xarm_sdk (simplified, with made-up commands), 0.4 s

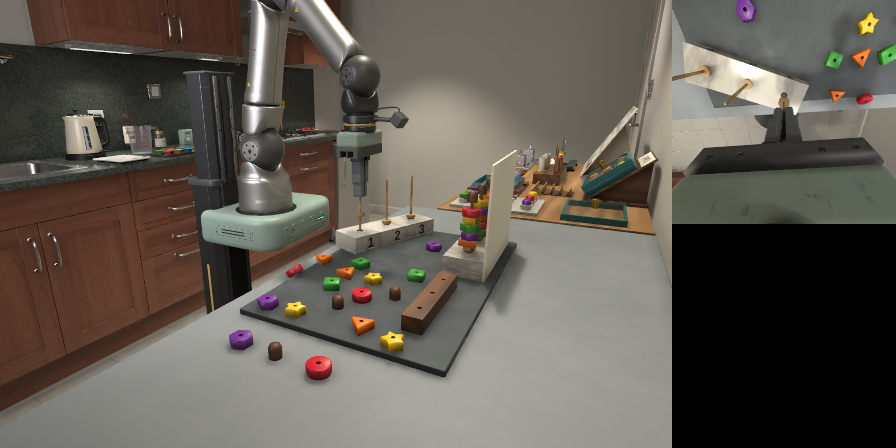R 383 -117 132, -1 0 -100, -3 -100 0, 4. Base. Camera 761 -892 314, -47 84 -28, 87 49 -2
arm.set_servo_cartesian([382.8, -116.6, 132.5, -179.9, 0.4, -1.6])
arm.set_gripper_position(31)
base.move(0.0, 0.0, 0.0)

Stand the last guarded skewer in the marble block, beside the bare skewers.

arm.set_servo_cartesian([382.8, -116.7, 129.5, -179.9, 0.3, -1.6])
arm.set_gripper_position(0)
